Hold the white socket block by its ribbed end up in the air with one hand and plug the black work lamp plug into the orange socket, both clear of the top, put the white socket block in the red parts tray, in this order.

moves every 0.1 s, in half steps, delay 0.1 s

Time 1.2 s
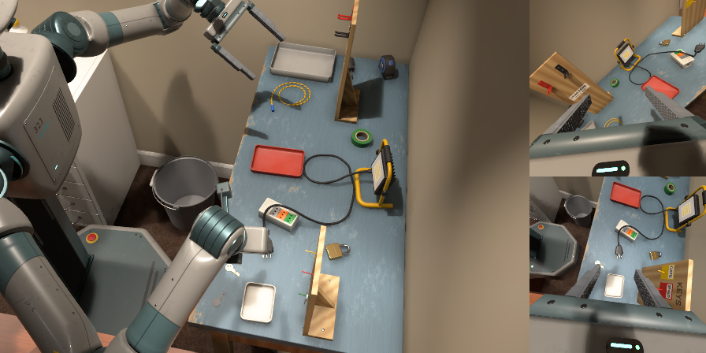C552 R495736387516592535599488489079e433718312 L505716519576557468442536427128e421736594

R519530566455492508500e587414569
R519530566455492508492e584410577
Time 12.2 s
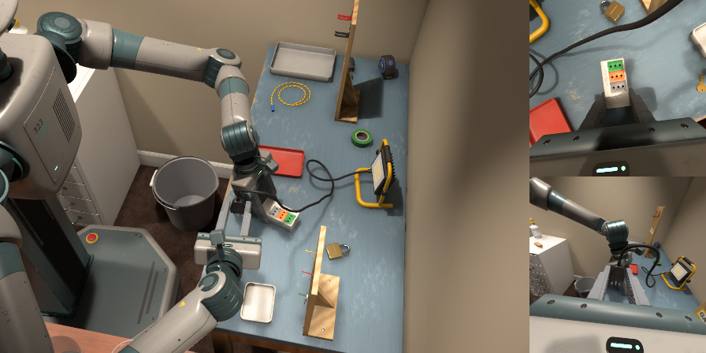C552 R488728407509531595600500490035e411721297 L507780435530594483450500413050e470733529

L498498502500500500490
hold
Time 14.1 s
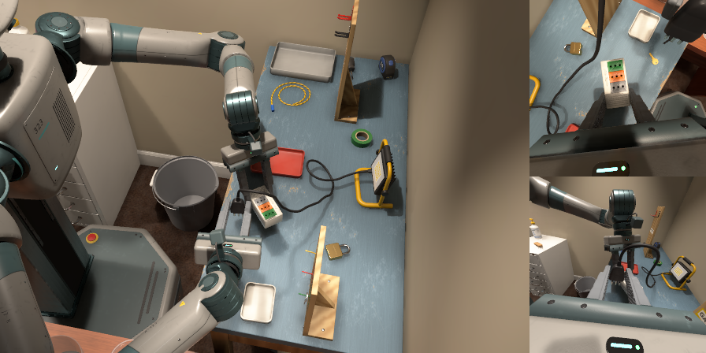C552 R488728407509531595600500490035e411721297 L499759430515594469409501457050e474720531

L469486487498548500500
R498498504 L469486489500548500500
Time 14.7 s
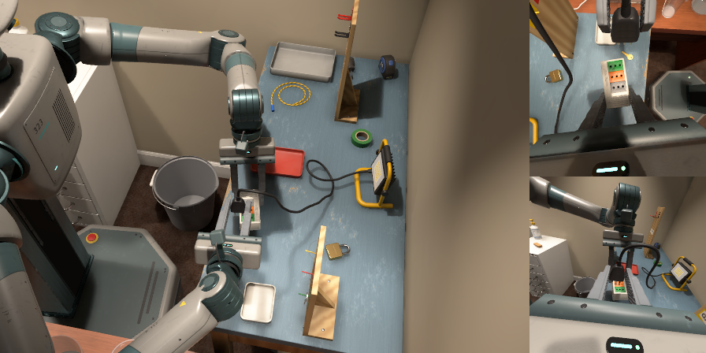C552 R488729408509529595600500490035e411722298 L493756427501594465400501498050e475718530

R500530544512500499500
R501522536510500499500 L496496502
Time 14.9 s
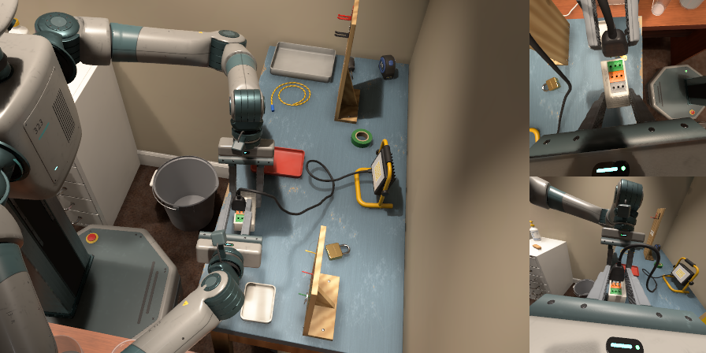C552 R488731411509526596600500491035e412725299 L491756426498594465400501506050e475717529

R500512522506500498500
hold
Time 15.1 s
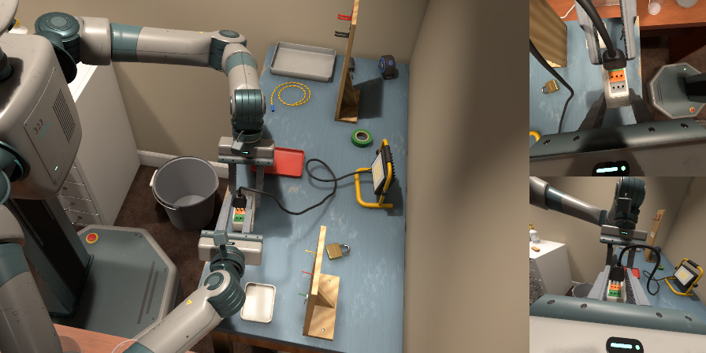C552 R488734415509522597600500491035e413729301 L491756426497594465400500508050e475717529

hold
R498498502
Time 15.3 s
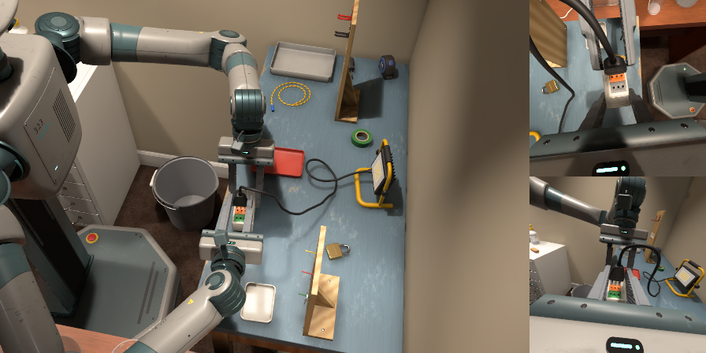C552 R488735416509522597600500491035e413730302 L491755426497594465400500508050e475717529

L498498502498502500500
hold
hold
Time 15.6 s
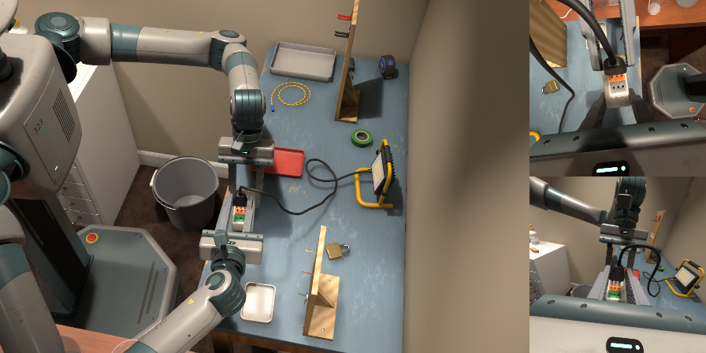C552 R489735416509522597600500491035e413730302 L491755426497594465400501509050e475718529

L498498502500500500500
hold
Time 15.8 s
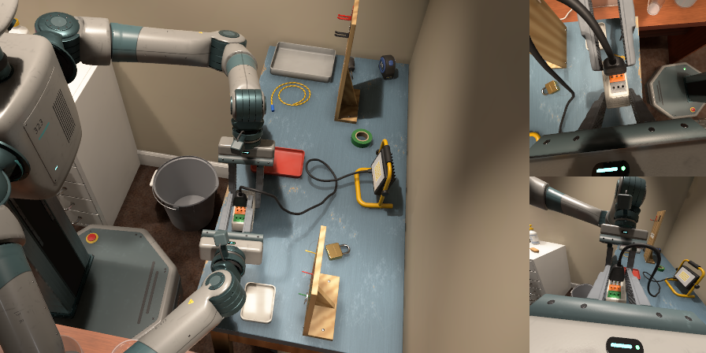C552 R489735416509522597600500491035e413730302 L491756426497593464400500509050e475718529

hold
R498504504498500500500e508492503
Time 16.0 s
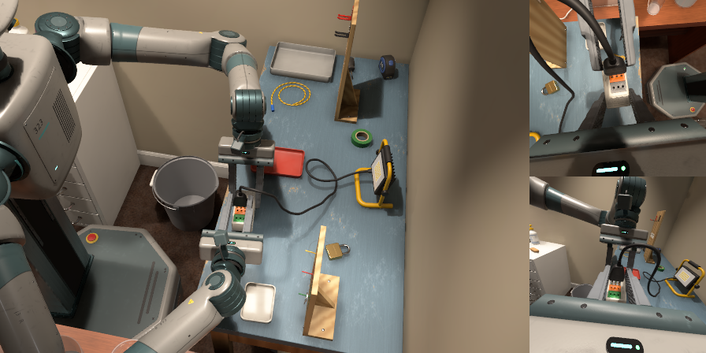C552 R489735416509522597600500491035e413730302 L491756426497594465400500509050e475718529

R497510508496500500500e510492503
R499514508494500500500e510492503
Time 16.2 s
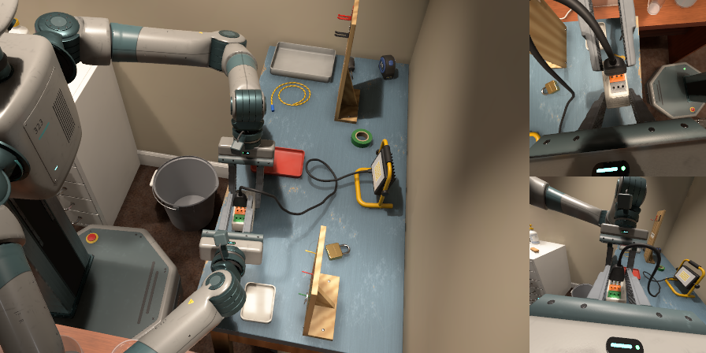C552 R489735416509522597600500491035e413730302 L491756426497594465400500509050e475717529

R499516508494500500500e508502505
R500514506
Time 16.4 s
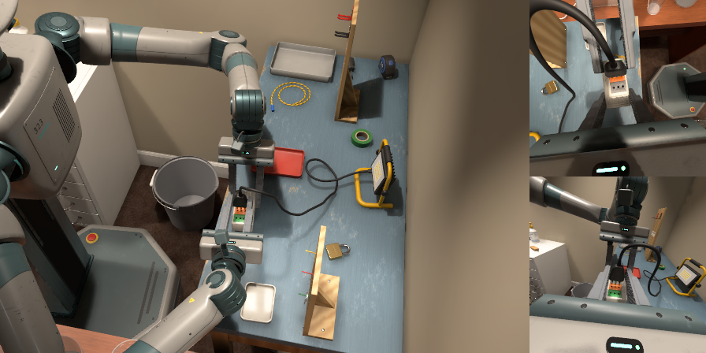C552 R489736417509524597600500491035e414729301 L491756426497594465400500509050e475717529

R498514504
R498512502
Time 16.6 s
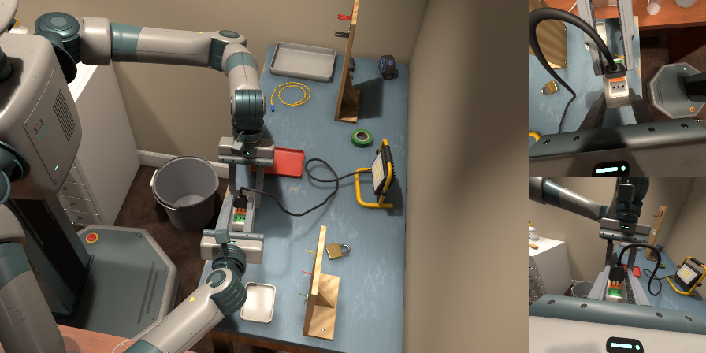C552 R489738417509525596600500491035e414729302 L491756426497594465400500509050e475717529

R498510502
hold
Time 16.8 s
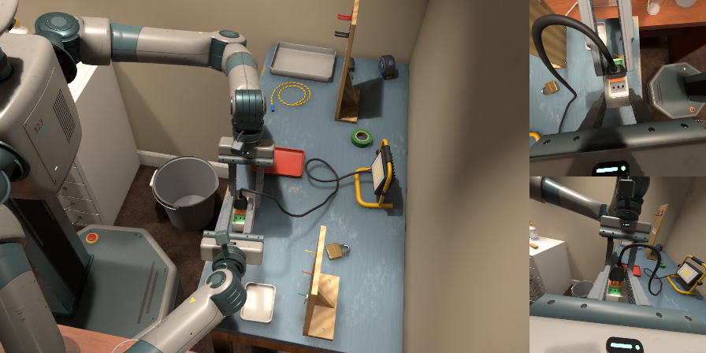C552 R489739417509525596600500491035e414729302 L491756426497594465400500509050e475717529

hold
hold
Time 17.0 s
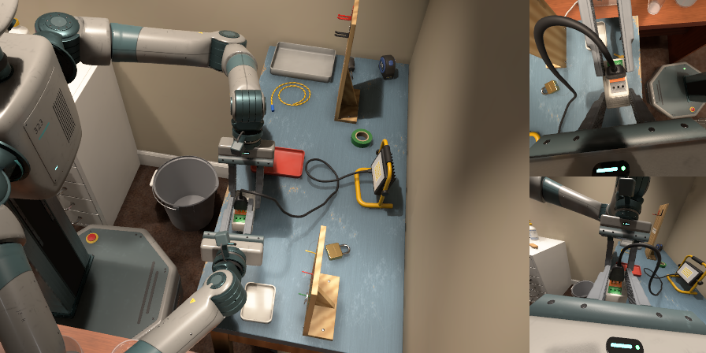C552 R489740417509525596600500491035e414730302 L491756426497594465400500509050e475717528

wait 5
R498500504498500500500
R498506502
R498510502500500500500
R498516502
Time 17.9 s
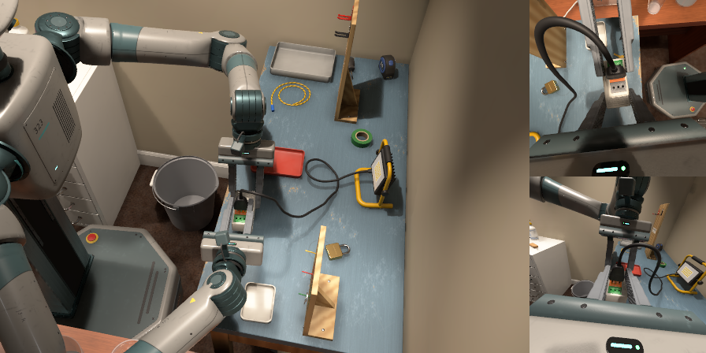C552 R489740417509525596600500491035e414730302 L491756426497594465400500509050e475717528

R498518502502500500500
R500516502501500508500
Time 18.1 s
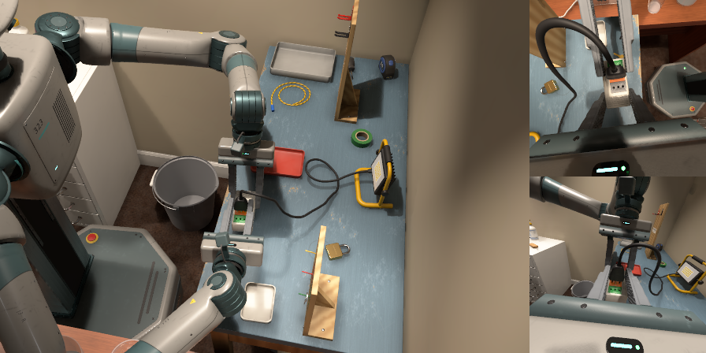C552 R489741417509524597600500491035e414731302 L491756426497594466400500509050e475717528

R500512502501500512500
R496506504498500498500
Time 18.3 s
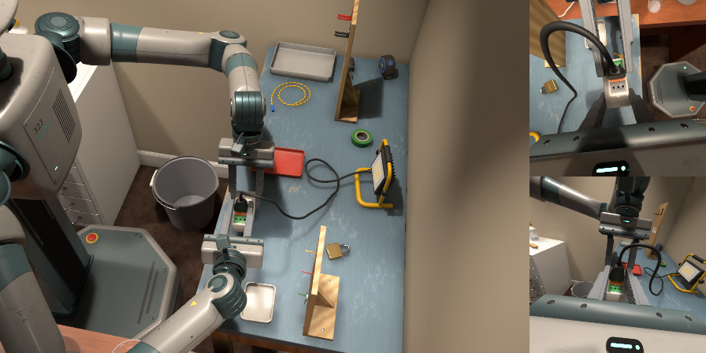C552 R489742417509523597600502491035e414732303 L491756426497594466400500509050e475717528

R492506503497500482500
R494506502497500492500
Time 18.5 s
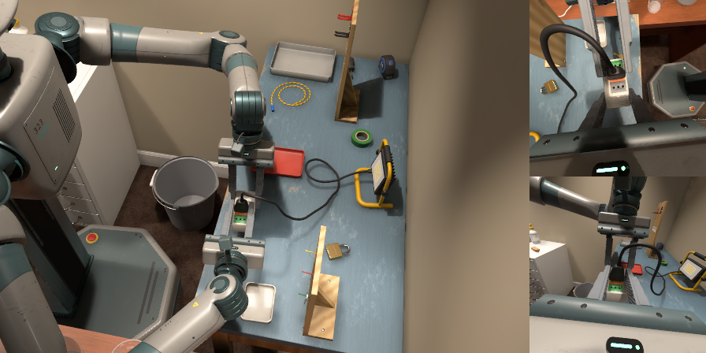C552 R489742417508523597600503491035e414732303 L491756426497594466400500509050e475717528

R500504502499500510500
R500504502498500506500
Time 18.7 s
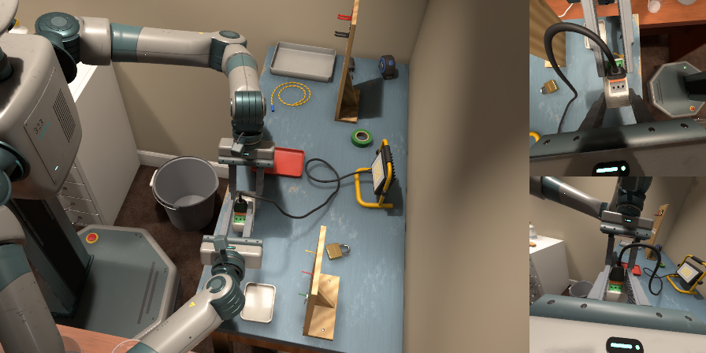C552 R488742417510523597600497490035e412732302 L491756426497594466400501509050e475717528

R496506504497500490500
R496506504498500494500
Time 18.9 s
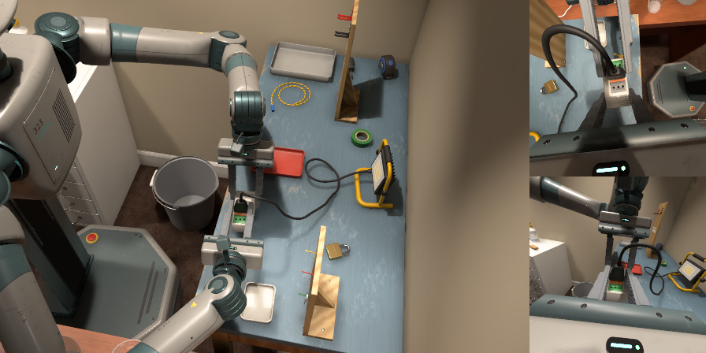C552 R489742417509523597600502491035e413732303 L491756426497594466400500509050e475717528

R500504502499500510500
R498504502500500506500
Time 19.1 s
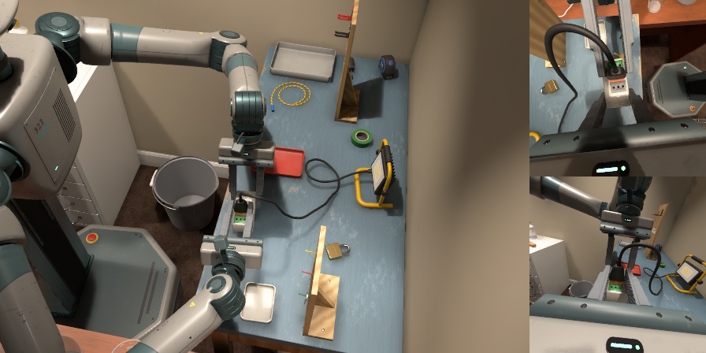C552 R489742417510523597599498490035e412733302 L491756426498594466400501509050e475717528

R496506504497500490500
R496506504498500496500
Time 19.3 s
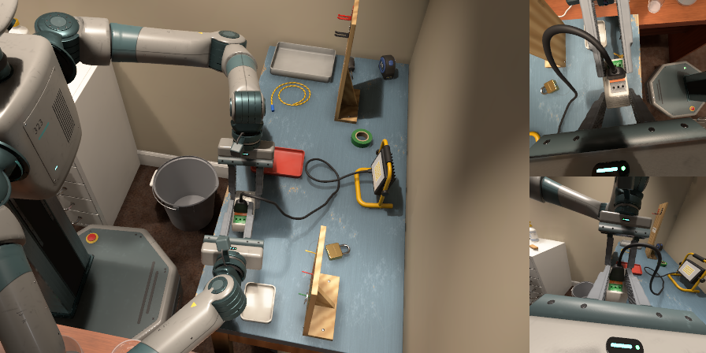C552 R489742417509523597600502491035e413733303 L491756426497594466400500509050e475717528

R500504502499500510500
R498506502498500506500e510496505
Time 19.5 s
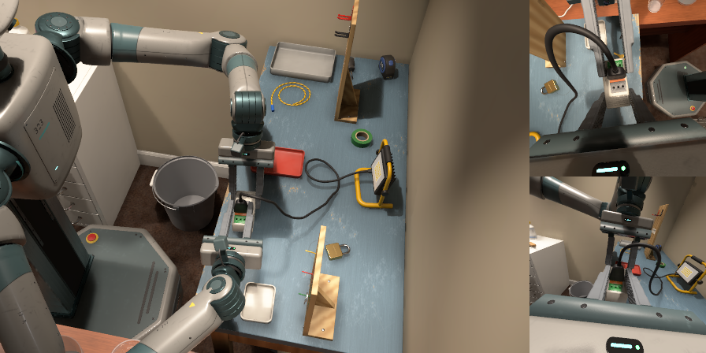C552 R489742417510523597600498490035e413733303 L491756426498594466400501509050e475717528

R496506504497500490500e500498500
R496506504496500496500
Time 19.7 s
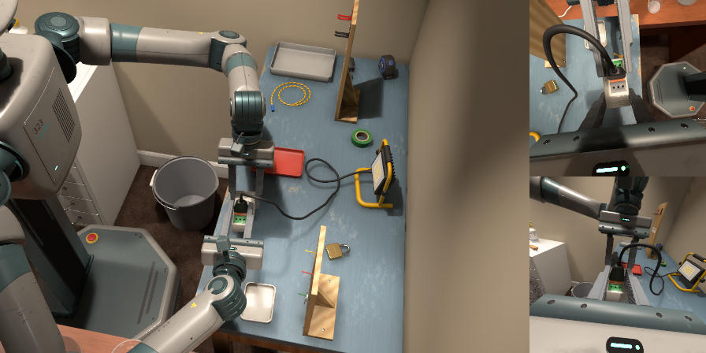C552 R489743417509523597600501490035e413733303 L491756426497594466400500509050e475717528

R500506502499500510500
R498506502498500504500
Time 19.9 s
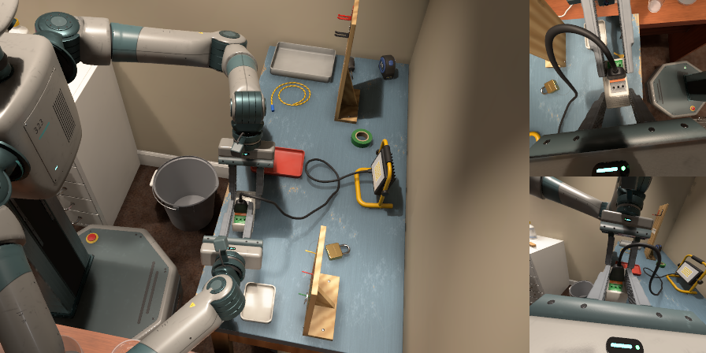C552 R489743417510523597600498490035e413732302 L491756426498594466400501509050e475717528

R496506504497500490500
R498506504496500496500
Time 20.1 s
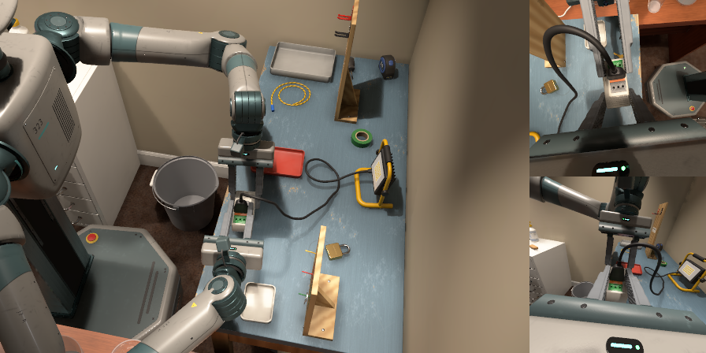C552 R489743417509523597600502491035e413732303 L491756426497594466400500509050e475717528

R500506502499500512500
R500506502498500506500
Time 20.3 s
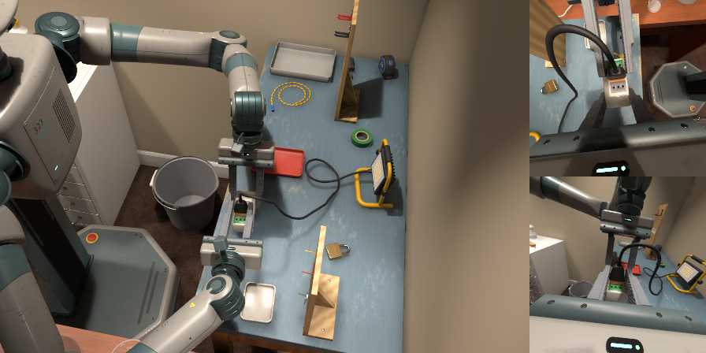C552 R489743417510523597600498490035e413732303 L491756426498594466400501509050e475717528

R496506504497500490500
R496506504496500496500 L498490502
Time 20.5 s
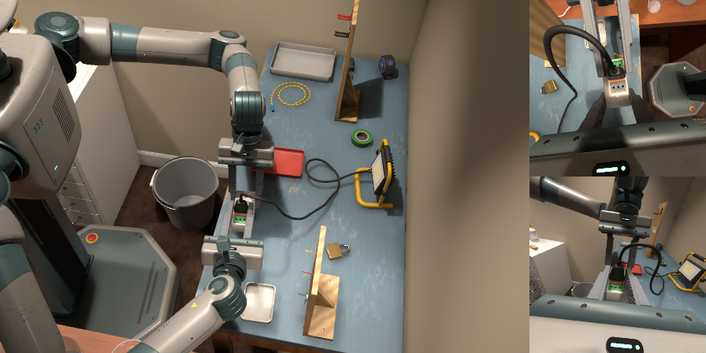C552 R489743417509523597600502491035e413732303 L491756426497594466400500509050e475717528

R500506502499500510500
R498506502498500504500
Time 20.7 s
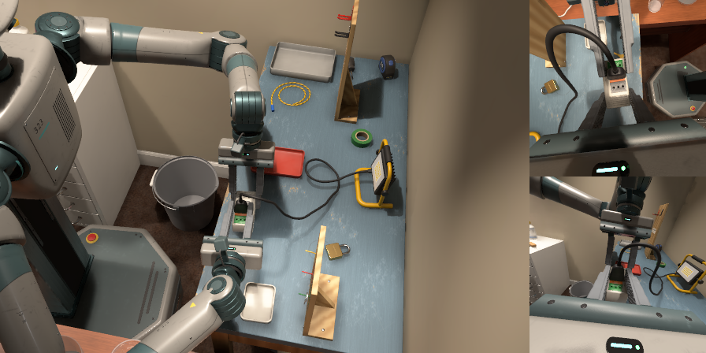C552 R489743417510523597600498490035e412733302 L491756426498594466400501509050e475717528

R496508504497500490500
R498508504496500496500
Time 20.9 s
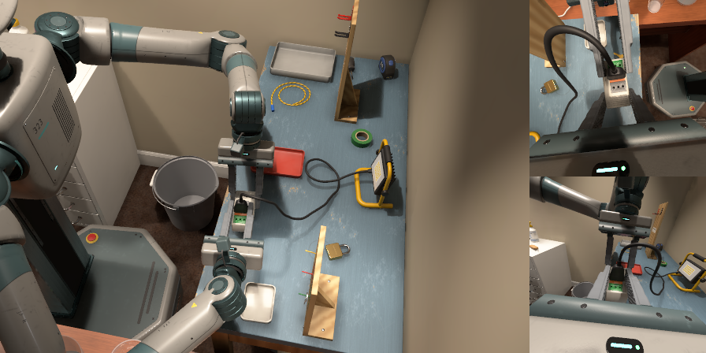C552 R489743417509522597600502491035e413733303 L491756426497594466400500509050e475717528

R500508502499500510500
R498508502498500504500
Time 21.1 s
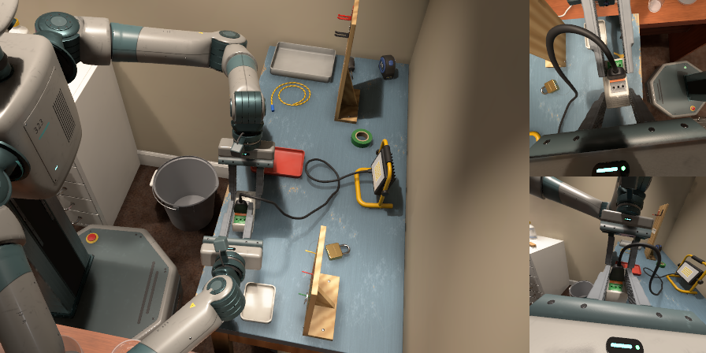C552 R489743417510523597600498490035e412733303 L491756426498594466400501509050e475717528

R496508504497500490500
R496508504496500496500
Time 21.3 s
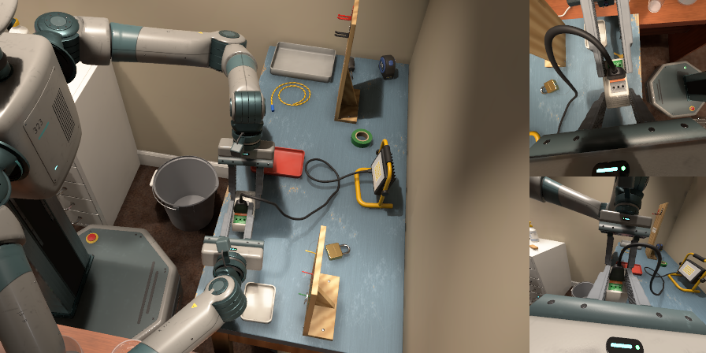C552 R489743417509522597600501491035e413733303 L491756426497594466400500509050e475717528

R500508502497500512500
R500508502497500508500e512492503
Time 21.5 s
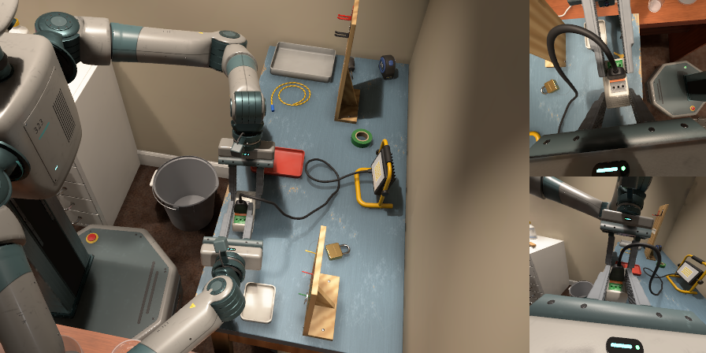C552 R489743417510522597600498490035e412734303 L491756426498594466400501509050e475717528

R498508504496500494500
R496508504497500490500
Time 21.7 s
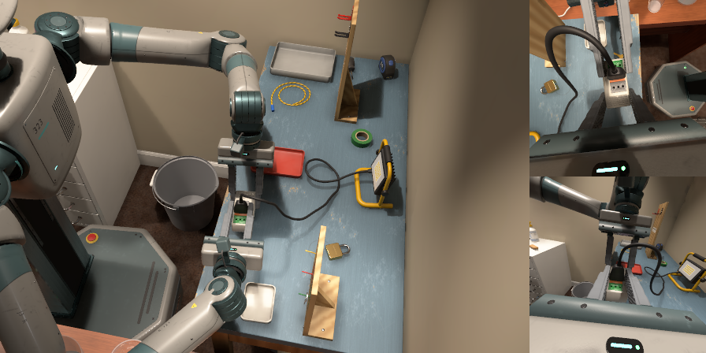C552 R489743417509522597600502491035e413733303 L491756426497594466400500509050e475717528

R496506504496500498500
hold
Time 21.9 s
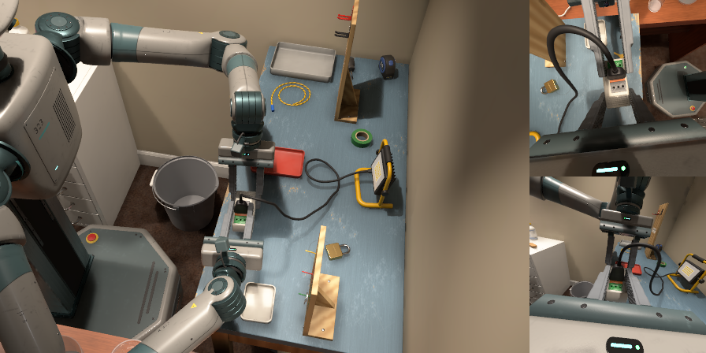C552 R489743417510522597600498491035e412733302 L491756426498594466400501509050e475717528

hold
hold
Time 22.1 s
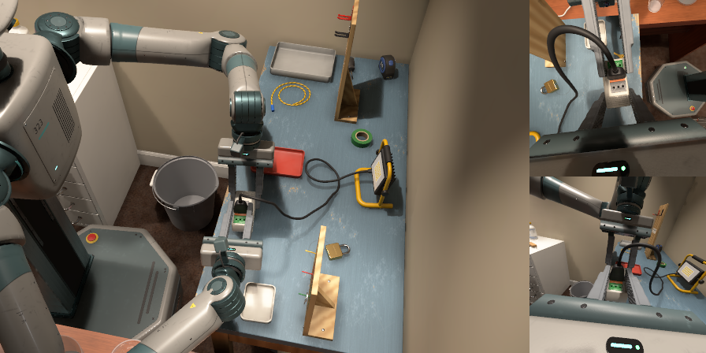C552 R489743417509523597600499491035e413733302 L491756426497594466400501509050e475717528

hold
hold
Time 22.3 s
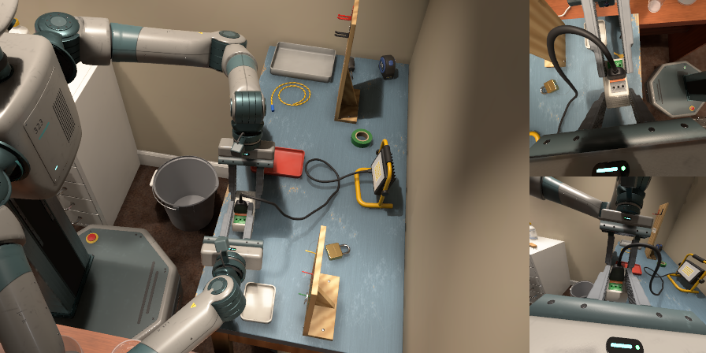C552 R489743417509523597600499491035e413733303 L491756426497594466400500509050e475717528

R500504502499500508500
R500504502499500512500
R498504502498500498500
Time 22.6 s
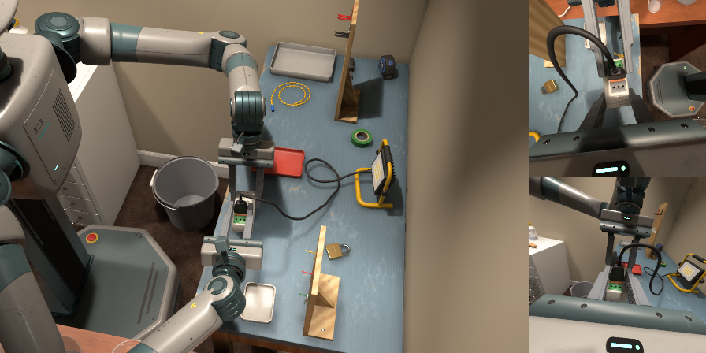C552 R489743417509523597600500491035e413732303 L491756426497594466400500509050e475717528

R494506504497500484500
R496506504497500492500
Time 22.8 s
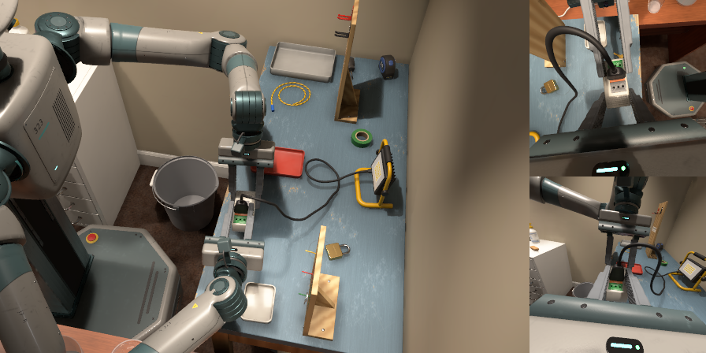C552 R489743417509522597600501491035e413733303 L491756426497594466400500509050e475717528

R500506502499500510500
R500506502497500508500
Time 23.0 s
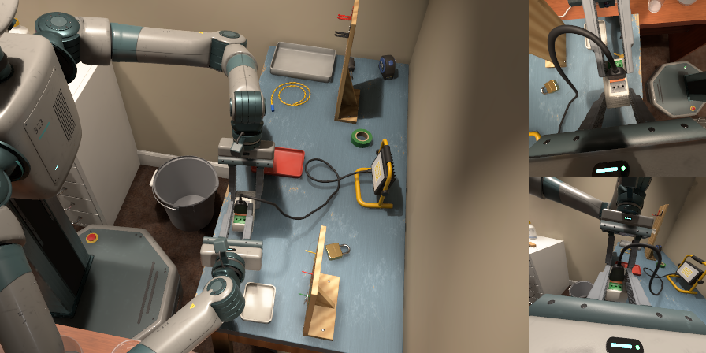C552 R488743417510522597600497490035e412733302 L491756426498594466400501509050e475717528

R496506504496500494500
R496506504497500490500
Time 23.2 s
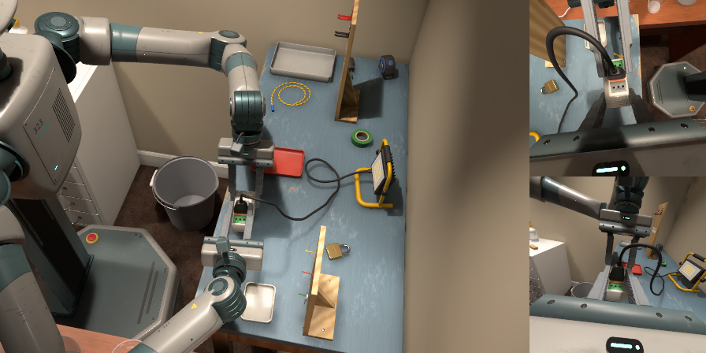C552 R489743417509522597600502491035e413733303 L491756426497594466400500509050e475717528

R496504504498500496500
hold
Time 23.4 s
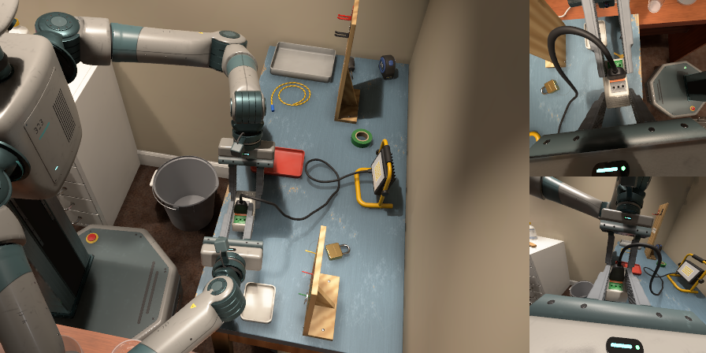C552 R489743417510522597600498490035e412733302 L491756426498594466400501509050e475717528

hold
hold
